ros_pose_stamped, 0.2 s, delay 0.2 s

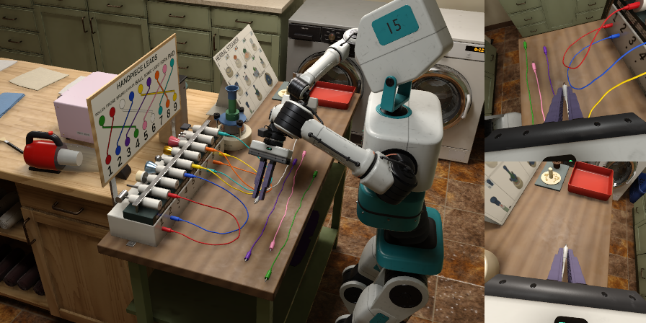R 389 -389 76, 2 -56 -83, -100 -2 -1, 11. L 442 107 73, 14 55 -82, 98 -22 1, 11. Base. Camera 140 1474 1119, 21 -81 -55, -97 -25 0
right_pose: {position: {x: 0.3890, y: -0.3885, z: 0.0761}, orientation: {x: 0.681, y: -0.670, z: 0.212, w: 0.204}}
right_gripper: {position: 0.0108}
left_pose: {position: {x: 0.4424, y: 0.1071, z: 0.0726}, orientation: {x: -0.744, y: -0.598, z: -0.237, w: 0.180}}
left_gripper: {position: 0.0108}
base: {forward: 0.0000, left: 0.0000, turn_left: 0.000}

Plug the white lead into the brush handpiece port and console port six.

right_pose: {position: {x: 0.4290, y: -0.3400, z: 0.1290}, orientation: {x: 0.771, y: -0.567, z: 0.245, w: 0.156}}
right_gripper: {position: 0.0000}
left_pose: {position: {x: 0.4810, y: 0.1182, z: 0.1249}, orientation: {x: -0.817, y: -0.498, z: -0.256, w: 0.135}}
left_gripper: {position: 0.0000}
base: {forward: 0.0002, left: 0.0000, turn_left: 0.000}
